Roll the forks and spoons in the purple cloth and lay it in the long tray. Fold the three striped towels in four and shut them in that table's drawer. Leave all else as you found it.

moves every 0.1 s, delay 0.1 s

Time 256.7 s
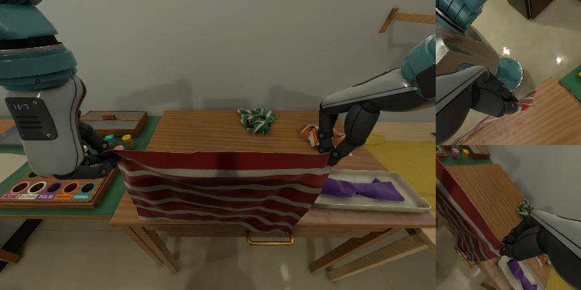C542 R547547291504598482480518596000t514542624i522549625m507549626e621506256 L455548291498584555497445584000t513461625i521453625m504454625e392506270 E500542

R500516496498500500500e500502500 L500516496
R500511498 L500511498
R500505499 L500505499
L500502499
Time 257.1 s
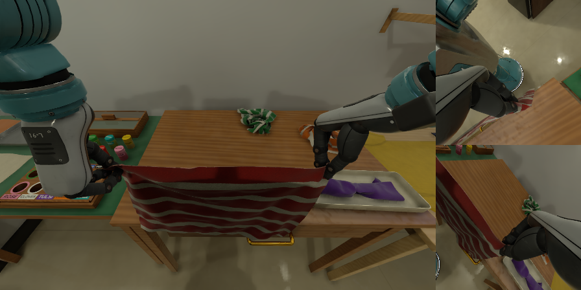C542 R547553289504598480480521596000t514542624i522549625m506548626e621508256 L455553289498584555497445584000t513461625i521453625m504454625e391509271 E500542

hold
L500500500
hold
hold
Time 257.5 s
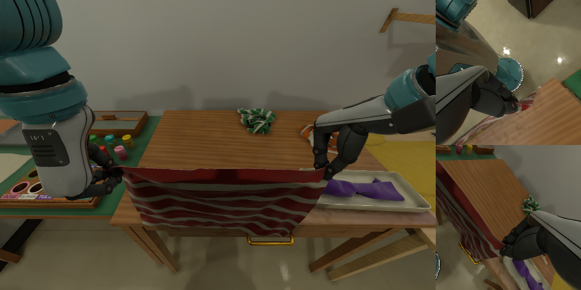C542 R547553289504598480480521596000t514542624i522549625m506548626e621508256 L455554289498584555497445584000t513461625i521453625m504454625e391509271 E500542

hold
hold
R500502505501500500500 L500501505
R500504511502501500500 L500504511
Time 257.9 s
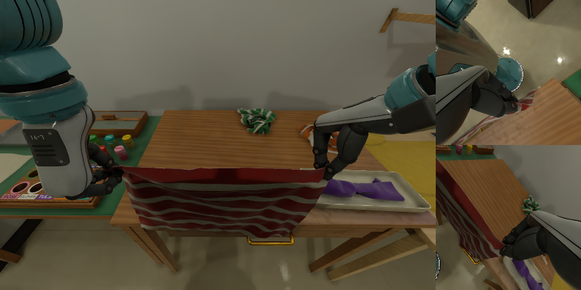C542 R547553289504598480480520596000t514542624i522549625m506548626e621508256 L455554289498584555497445584000t513461625i521453625m504454625e391509271 E500542

R500506517504501500500 L500507518
R500508521505501501500 L500508522e504504506
R500509523505502501500 L500508524e504503506
R501510524506502501500 L500509524
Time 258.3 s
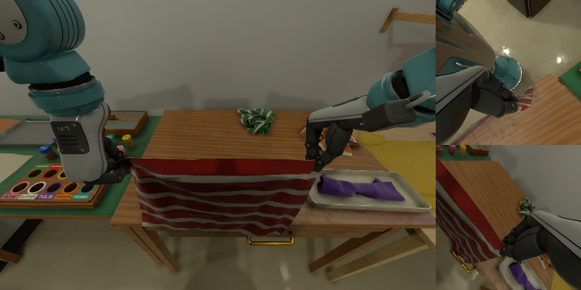C542 R547556297503599485481515597000t514542624i522549625m506548626e621510258 L455556297498584554498446584000t513461625i521453625m504454625e392511273 E500542

R500510523506502501500 L500511523
R500511522506502501500 L500512523
R500512522506502501500 L500511523501500500500
R501513522506502501500 L500512522
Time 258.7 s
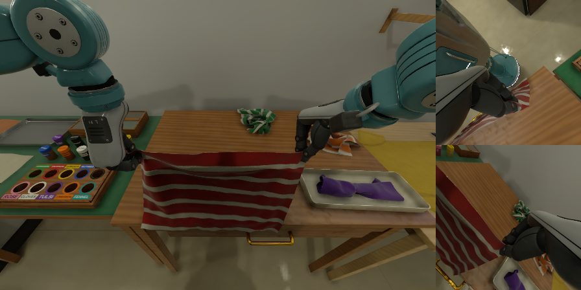C542 R547561307501600493484507598000t514542624i522548625m506548626e620512261 L455561307498584554497446584000t513461625i521453625m504454625e394514276 E500542

R500513521505502501500 L500513522502500500500
R500513521505502501500 L500514522e505505506
R500514521506502501500e497505506 L500514522e505504507
R501514521506502501500 L500514521501500500500
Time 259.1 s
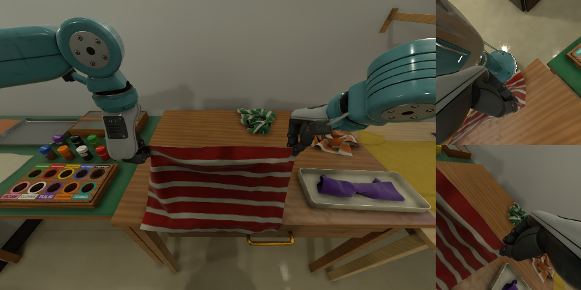C542 R547566317500600500487500599000t514542624i521548625m506548626e620515264 L455567317498583556497444583000t513461625i521453625m504454625e396516279 E500542

R500514520506502501500 L500514521502500500500
R500514521505502500500 L500514521
R500514521505502500500 L500514522502500500500
R500513522505501501500 L500513522
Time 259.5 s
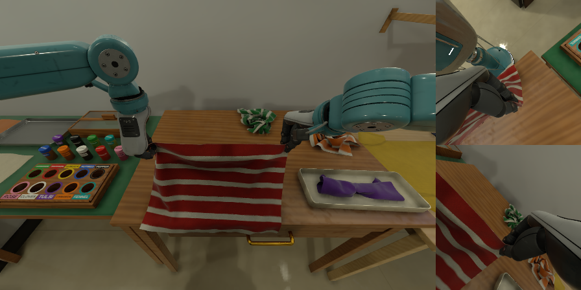C542 R547572326500600508490492599000t514542625i521548625m506548626e618518268 L455573326498582557497443582000t513461625i521453625m504454625e399520282 E500542

R500513521504501501500 L500513522502500500500
R500513521504501500500 L501513522502500500500
R500514522504501500500e493506508 L500513522502500500500e508505506
R500514522504501501500e494506508 L500513522502500500500e509503506
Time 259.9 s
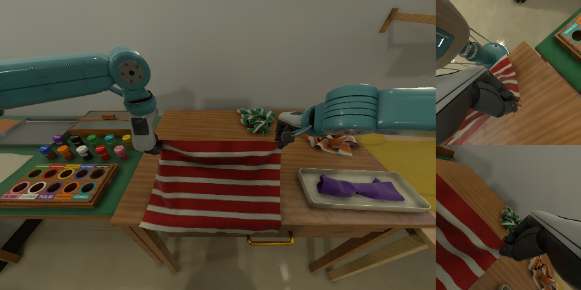C542 R547578335499599514491486599000t514542625i521548625m506548626e616522272 L455578335498581559497441581000t513461625i521453625m504454625e403523286 E500542

R500513522505501501500 L500513521502500500500
R501512521505501500500 L500513521502500500500
R500509516503501500500 L500510517
R500507510502501500500 L500506511501500500500
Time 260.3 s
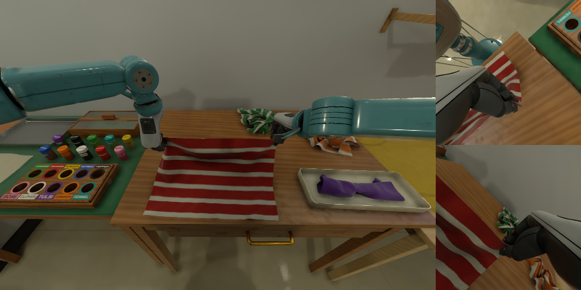C542 R548583344499598519493481598000t514541625i521548625m506548626e613525275 L455584345498579561497439579000t513461625i521453625m504454625e407526289 E500542

R500503505 L500502505
L500501501501500500500
hold
hold
